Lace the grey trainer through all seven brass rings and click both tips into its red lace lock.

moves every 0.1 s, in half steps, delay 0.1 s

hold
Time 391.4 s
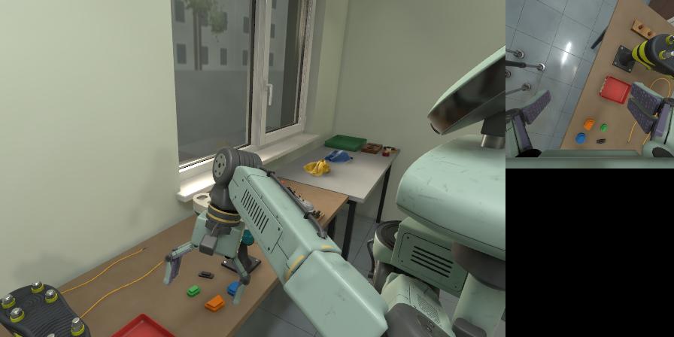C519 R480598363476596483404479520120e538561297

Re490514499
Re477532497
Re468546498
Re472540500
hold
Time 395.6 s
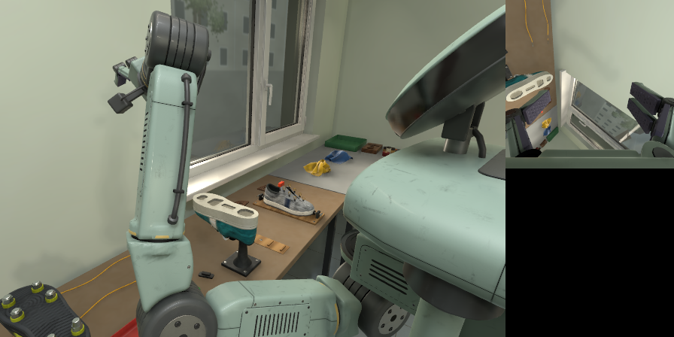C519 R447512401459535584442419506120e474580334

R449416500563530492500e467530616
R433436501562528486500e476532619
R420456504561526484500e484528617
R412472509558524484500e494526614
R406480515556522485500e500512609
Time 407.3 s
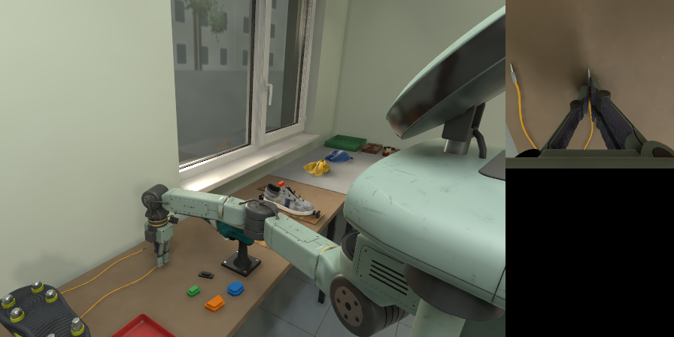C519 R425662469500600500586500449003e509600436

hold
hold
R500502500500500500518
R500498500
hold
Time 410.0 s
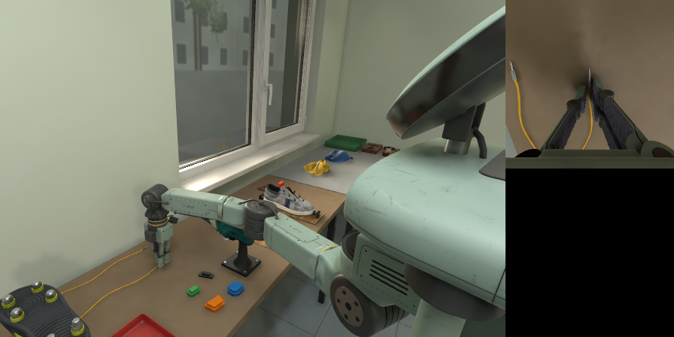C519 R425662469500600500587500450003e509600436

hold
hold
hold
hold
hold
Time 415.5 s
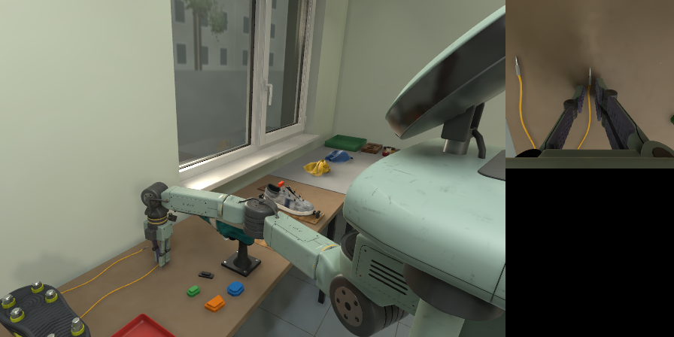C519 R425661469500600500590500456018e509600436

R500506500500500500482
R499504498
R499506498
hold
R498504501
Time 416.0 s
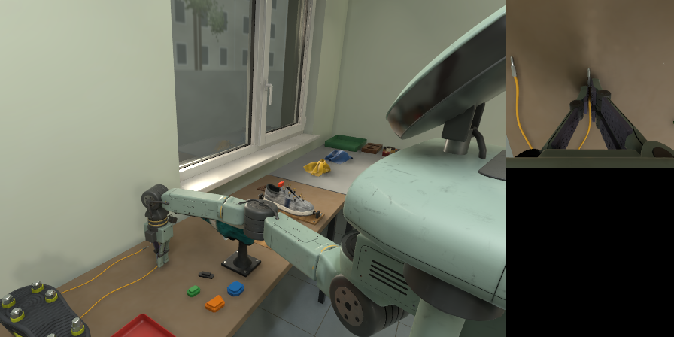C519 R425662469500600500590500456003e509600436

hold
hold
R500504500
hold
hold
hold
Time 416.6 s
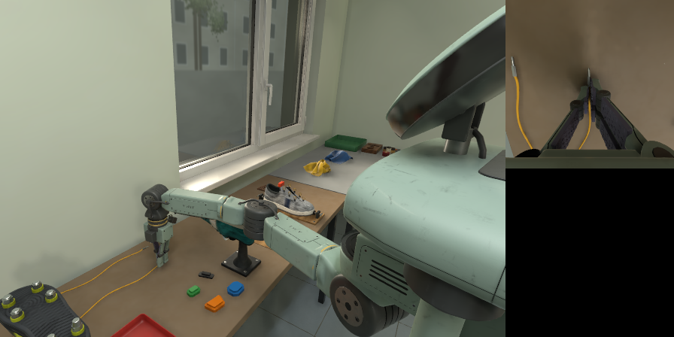C519 R425662469500600500590500456003e509600436

hold
hold
hold
hold
hold
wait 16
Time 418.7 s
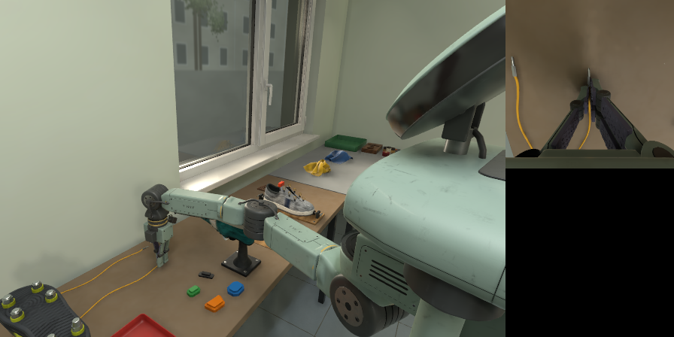C519 R425662469500600500590500456003e509600436

hold
hold
hold
hold
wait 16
R500490500
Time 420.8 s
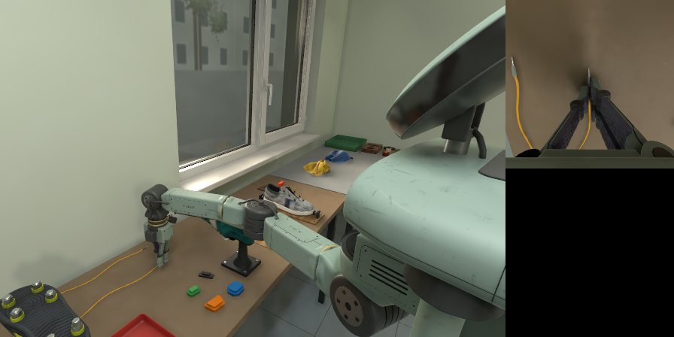C519 R425662469500600500590500456003e509600436

R500474500
R497442502502500503500e509478507
R494416506508500509500e520468514
R485394518518500522500
R482382532527500533500
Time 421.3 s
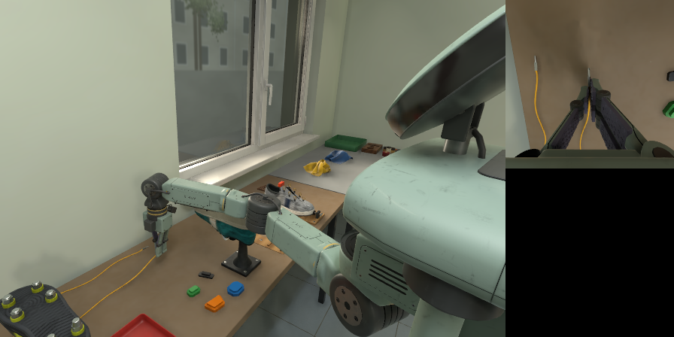C519 R423645471492599507589510456003e514593439

R493382551530500534500
R507384570529500529500
R520388584525502522500
R525396585523502519500
R524406579521500515500
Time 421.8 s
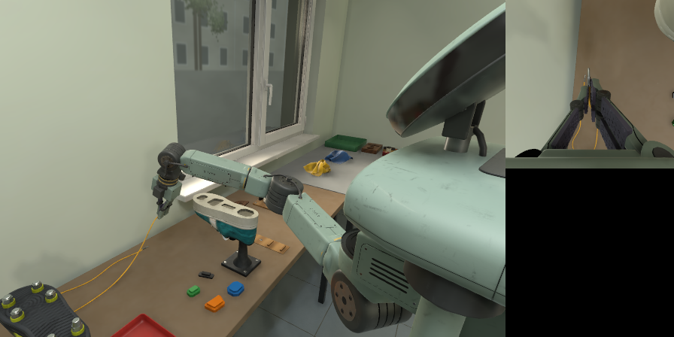C519 R425616488470590530583540462003e528581444

R521424562516500511500
R514448543511500507500
R508468528508500505500
R504488514
R501496506501502502500
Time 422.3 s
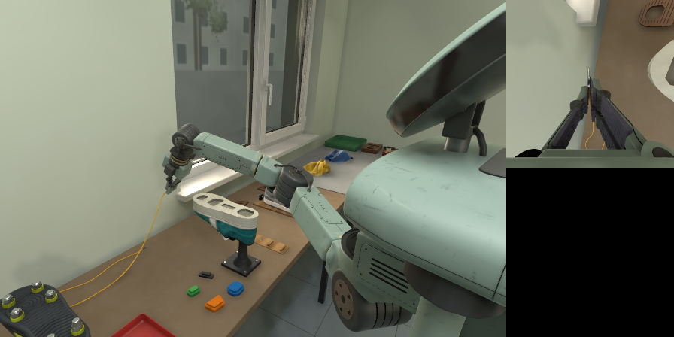C519 R429603499464585538580549466003e532577445

R500500500
hold
hold
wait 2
R502502499
hold
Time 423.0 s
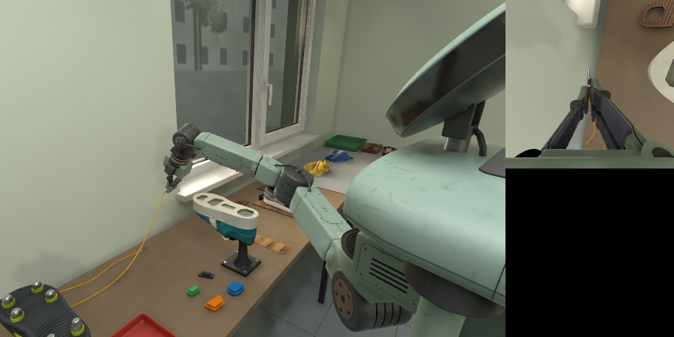C519 R429604499464585539580549466003e532577445

hold
hold
hold
hold
B500499500
B500497501
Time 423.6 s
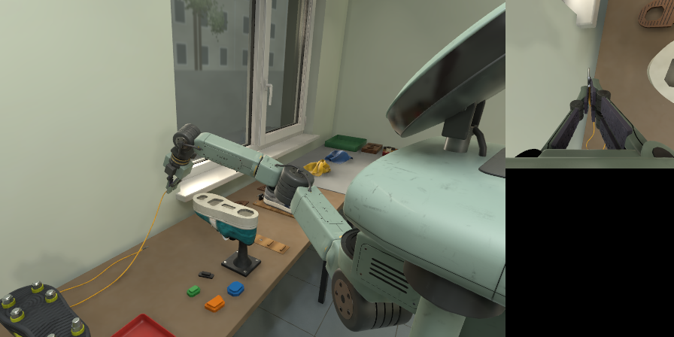C519 R429604499464585539580549465003e533577445

B501495501
B501494501
B501494502
B501493502
B501491502
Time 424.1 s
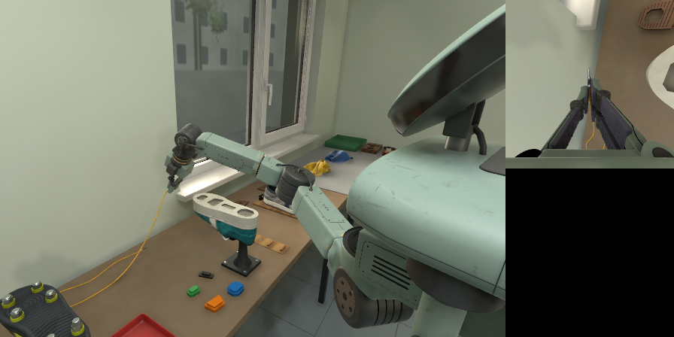C519 R430604500464585538580549466003e534577447

B502490502
B502489503
B502489503
B501489503
B501490503
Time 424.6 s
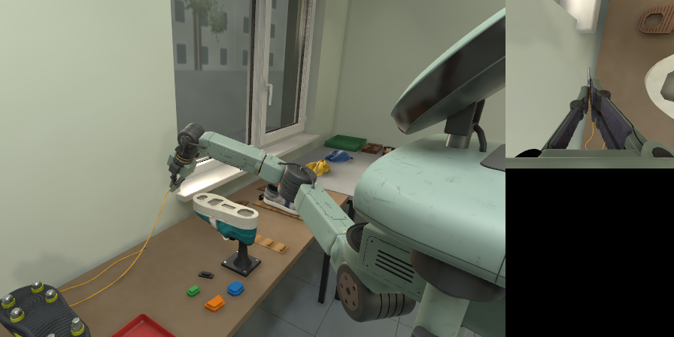C519 R432604503464585538580549467003e536577451

B501490503
B502490502
B502490502
B502491502
B501493502
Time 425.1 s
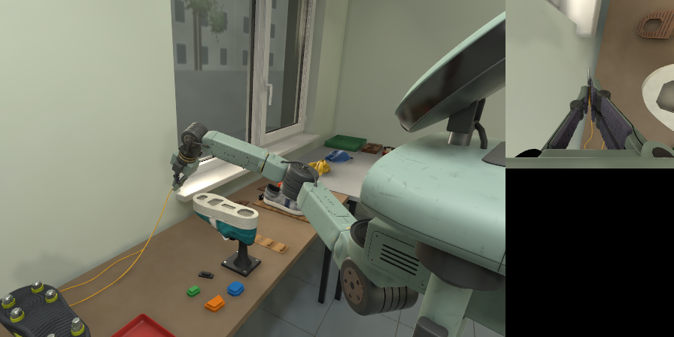C519 R434604505463585538581549467003e538577454

B501494502
B500495501
B500496501
hold
hold
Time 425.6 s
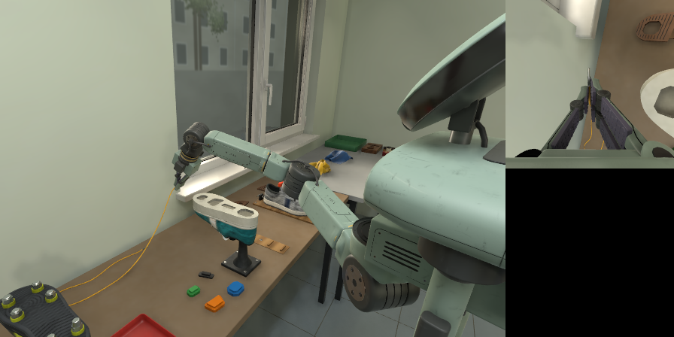C519 R434604506463585538581549468003e539577456

B501499500
B501498501
B501496501
B500495501
B501493501
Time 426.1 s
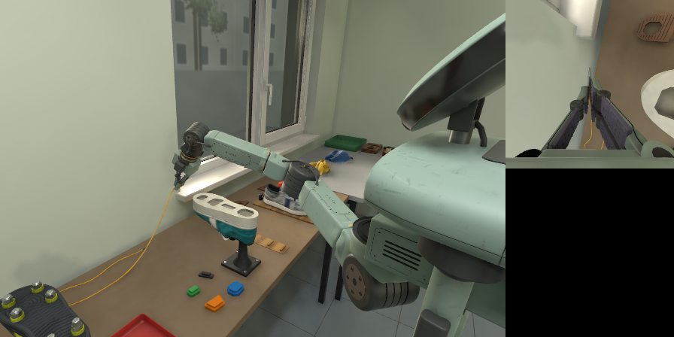C519 R435604507463585538581549468003e540577457

B501492502
B502491503
B501491503
B501490502
B501490502
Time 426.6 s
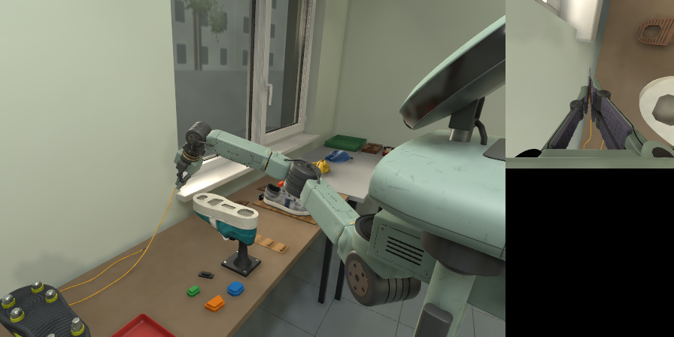C519 R436604509463585537581549469003e541577460

B502489503
B502489503
B502489503
B502490503
B502490503
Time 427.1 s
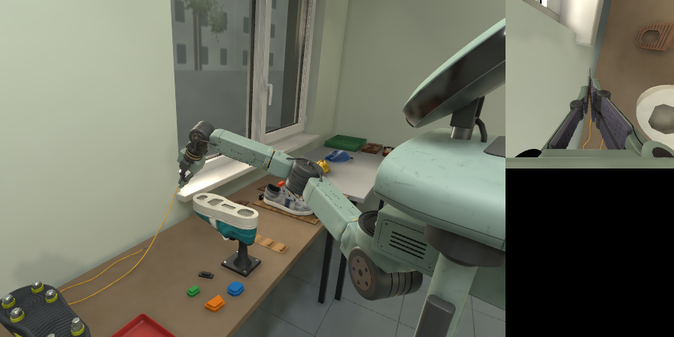C519 R438604512462585537581549469003e543577464

B501490502
B501491502
B501493502
B501494502
B501495501
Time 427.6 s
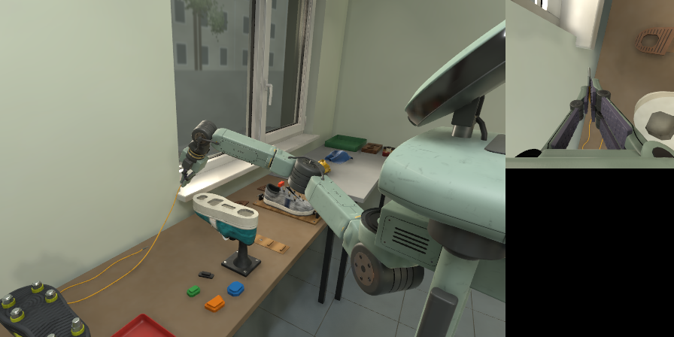C519 R439604514462585537582549470003e545577466

R500500500 B501496501
hold
B500499500
B500499500
B500498500
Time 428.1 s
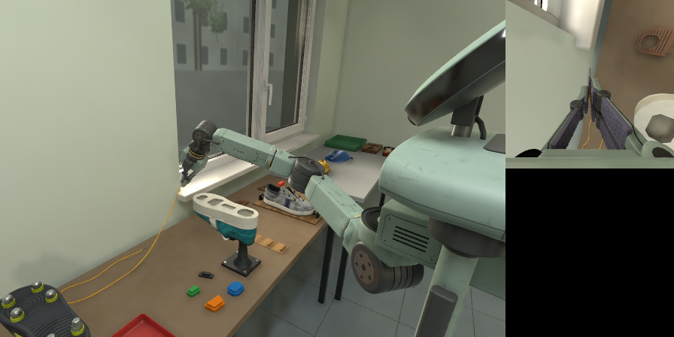C519 R439604515462585537582549470003e546577467

B500497501
B501495501
B501494502
B501493502
B501492502
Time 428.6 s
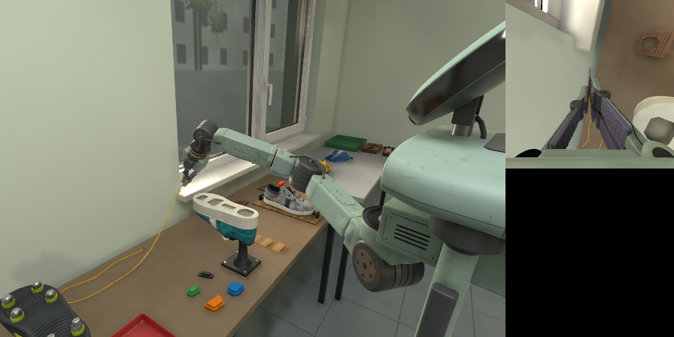C519 R440604516462585536582549471003e546577469

B502491502
B502490502
B501490503
B501489503
B502489503
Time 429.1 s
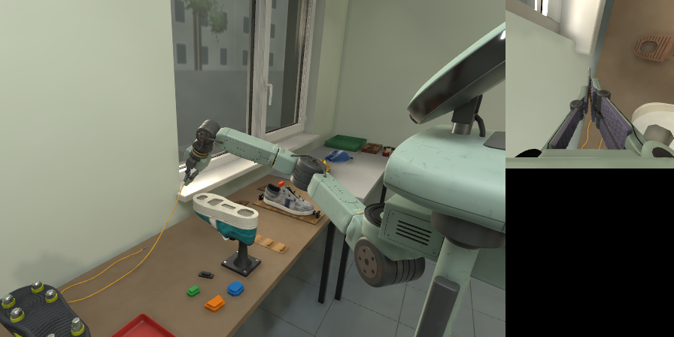C519 R441604518462585536582549471003e548577472

B502489503
B502490503
B501490502
B501490502
B501490502
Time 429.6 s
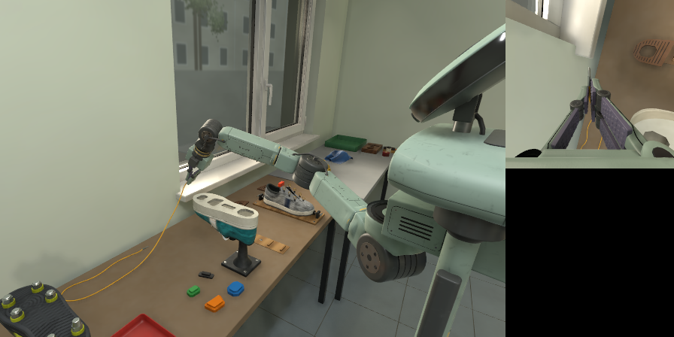C519 R443604521461585536582549472003e550577476

B502491503
B502493502
B501494502
B500495501
B500496501
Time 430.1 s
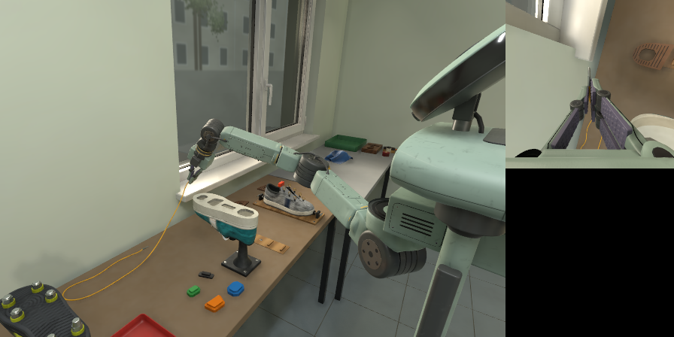C519 R444604523461585535583549473003e552577479

B501497500
hold
hold
B500499501
B500497501
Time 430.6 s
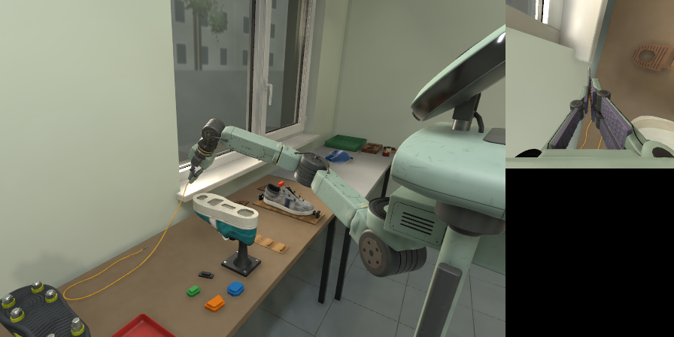C519 R444604524461585535583549473003e552577480

B500495501
B501494501
B501494502
B501493502
B501492502
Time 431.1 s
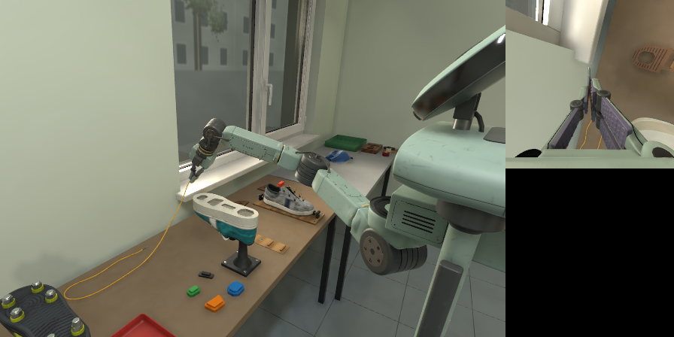C519 R445604525461585535583549473003e553577482

B502490503
B502490503
B502489503
B501489502
B501489503
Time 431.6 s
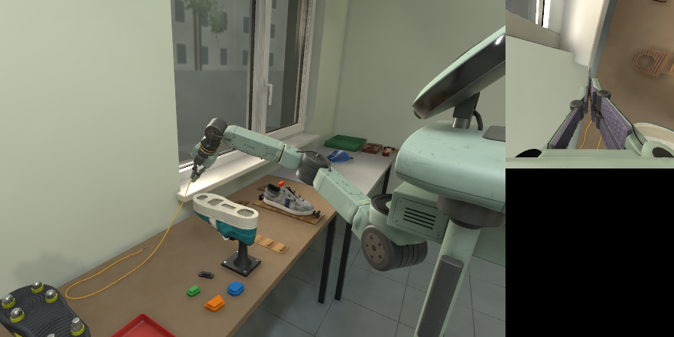C519 R446604528460585535583549474003e555577485

B502489503
B502490503
B502490502
B501490502
B501491502
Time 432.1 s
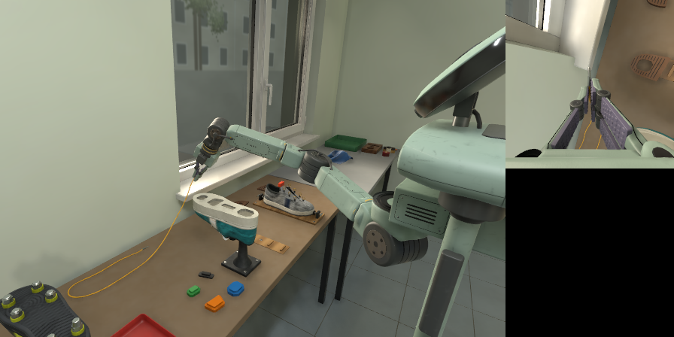C519 R448604531460585534583549475003e557577489

B501492502
B502492502
B501493502
B501494502
B500496501
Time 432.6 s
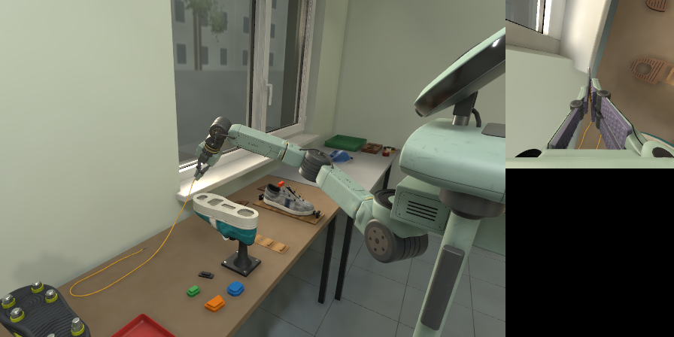C519 R449604533460585534583549475003e558577492

B501497501
hold
hold
B500499500
B500497500
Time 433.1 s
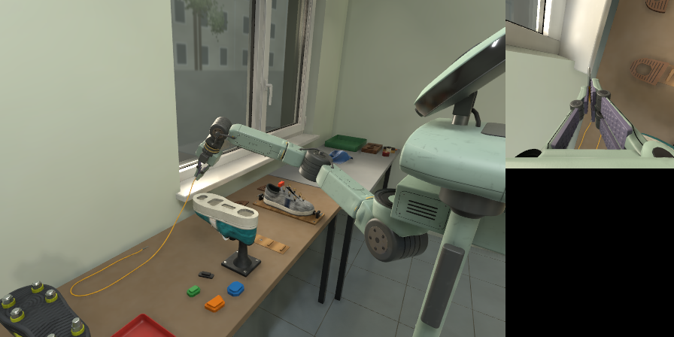C519 R449604533460585534583549475003e558577493

B500496501
B501495502
B501493502
B501492502
B501491502
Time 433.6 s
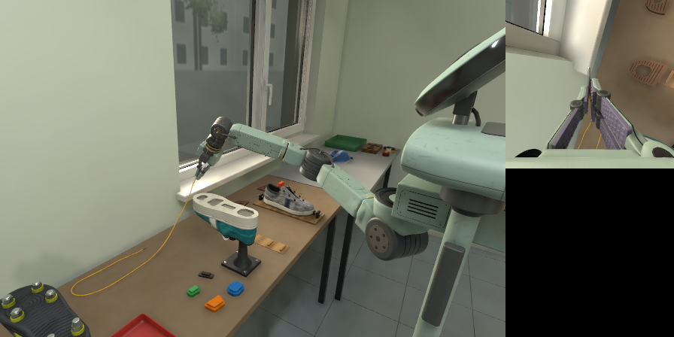C519 R450604535460585534584549476003e559577495

B502491502
B502490503
B502489503
B501489503
B501489502
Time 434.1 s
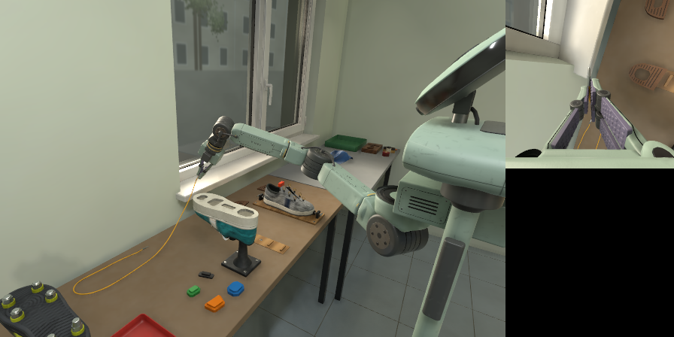C519 R451604537459585533584549477003e561577498

B502490502
B502490503
B502490503
B501491502
B501492502
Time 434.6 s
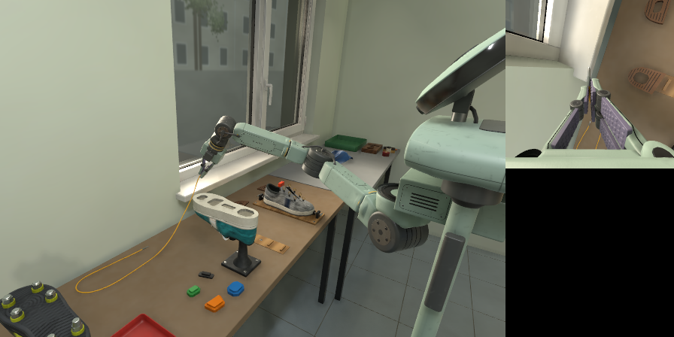C519 R452604540459585533584549477003e563577502

B501493502
B501494502
B501496501
B500497501
hold
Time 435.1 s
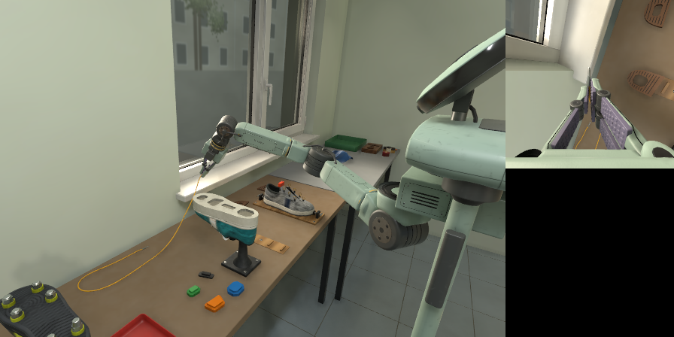C519 R453604541459585533584549478003e563577504

hold
B501499500
B501497500
B501495501
B501494502
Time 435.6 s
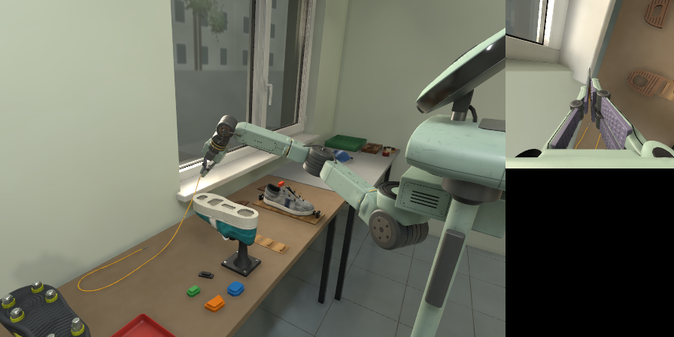C519 R453604542459585533584549478003e564577505

B501493502
B501492502
B501491502
B501490502
B502489503
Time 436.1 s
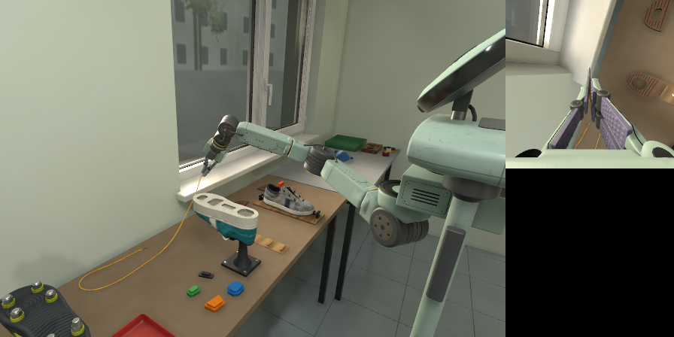C519 R454604544458585533584549479003e565577508

B502489503
B502490503
B501490502
B501490503
B502490503
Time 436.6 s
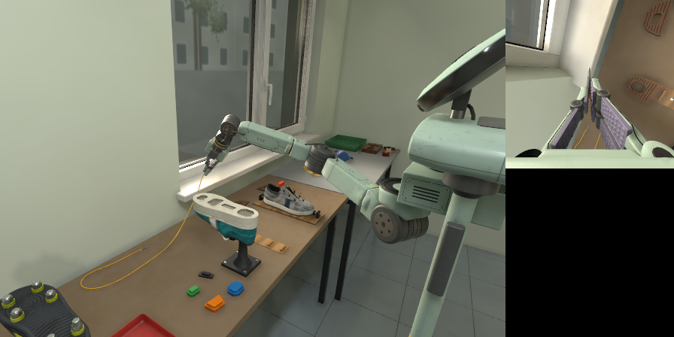C519 R456604547458585532585549479003e567577512

B502490503
B501491502
B501493501
B501494501
B501495501
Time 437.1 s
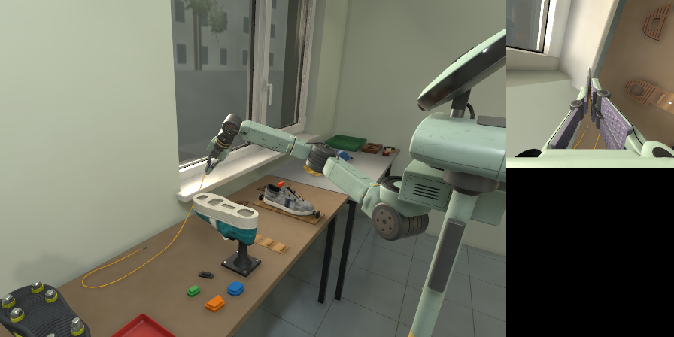C519 R457604550458585532585549480003e568577515

hold
B500499500
hold
B500498501
B501497501
